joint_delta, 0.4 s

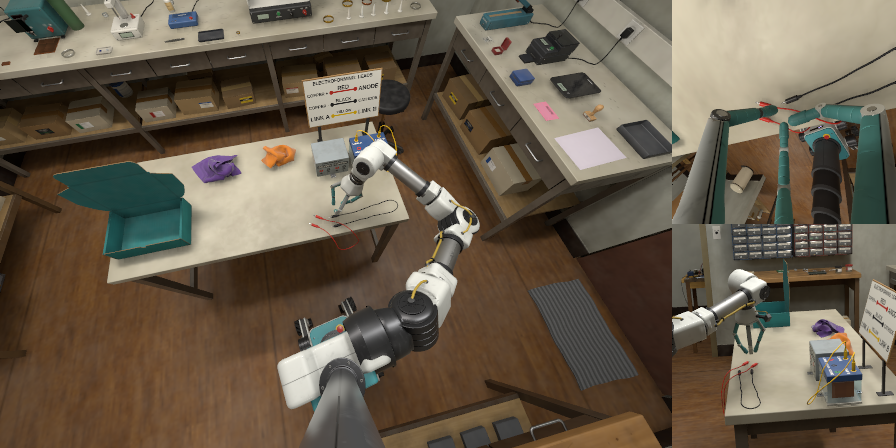R joints 55 58 -44 100 -94 91 11, 528 -213 910, 8 33 -94, -91 -36 -21, 20, tips 0 -18 199, 12 7 167, -16 9 200. Torso joints 318. Base. Camera 85 -32 1820, 37 -15 -92, -38 -93 0

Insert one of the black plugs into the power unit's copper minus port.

R503491495489505513529499t500499500i500500500m500501500 B500500500
